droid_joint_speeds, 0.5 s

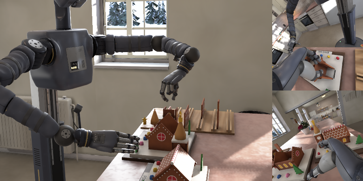R joints 56 70 -92 96 -143 -22 -86, 533 -235 1025, 13 89 -44, 98 -4 20, 96, tips 15 -12 123, 21 106 124, 4 106 125, -13 107 122, -28 104 102. L joints 91 39 -98 76 130 -83 -89, 524 166 1098, -3 1 -100, 53 85 0, 24, tips 15 -27 125, 24 -67 126, 7 -66 125, -10 -40 66, -21 -39 60. Torso joints 823. Base. Camera 1211 -1238 1480, -51 83 -22, 85 52 -2

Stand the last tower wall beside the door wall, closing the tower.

[0.00, 0.00, 0.00, 0.00, 0.00, 0.00, 0.00, 0.00, 0.000, 0.000, 0.000, 0.000, 0.000, 0.000, 0.000, 0.000, 0.000, 0.000, 0.000, 0.000, 0.000, 0.000, 0.000, 0.13, 0.49, -0.14, 0.28, -0.19, 0.73, 1.04, 0.75, 0.000, 0.000, 0.000, 0.000, 0.000, 0.000, 0.000, 0.000, 0.000, 0.000, 0.000, 0.000, 0.000, 0.000, 0.000, 0.000, 0.000, 0.000, 0.000]
